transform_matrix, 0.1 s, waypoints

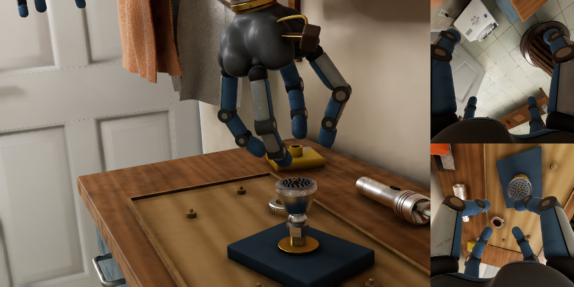R 753 -192 156, 22 2 -98, -82 54 -17, 72, tips 0 -46 179, 45 0 179, 0 46 179, -46 0 179. L 382 452 348, 7 -3 -100, 27 -96 5, 195, tips 0 110 179, 110 0 179, 0 -110 179, -110 0 179. Camera 519 -906 355, 18 95 -26, 98 -20 -7
right matrix: -0.526 -0.822 0.219 0.753 -0.839 0.543 0.022 -0.192 -0.137 -0.172 -0.976 0.156; gripper: 0.072; thumb: 0.000 -0.046 0.179; index: 0.045 0.000 0.179; middle: 0.000 0.046 0.179; ring: -0.046 0.000 0.179
left matrix: 0.961 0.270 0.066 0.382 0.272 -0.962 -0.035 0.452 0.054 0.052 -0.997 0.348; gripper: 0.195; thumb: 0.000 0.110 0.179; index: 0.110 0.000 0.179; middle: 0.000 -0.110 0.179; ring: -0.110 0.000 0.179

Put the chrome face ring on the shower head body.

right matrix: -0.541 -0.789 0.290 0.769 -0.818 0.574 0.036 -0.127 -0.195 -0.218 -0.956 0.138
left matrix: 0.961 0.270 0.067 0.382 0.272 -0.961 -0.036 0.452 0.055 0.053 -0.997 0.348
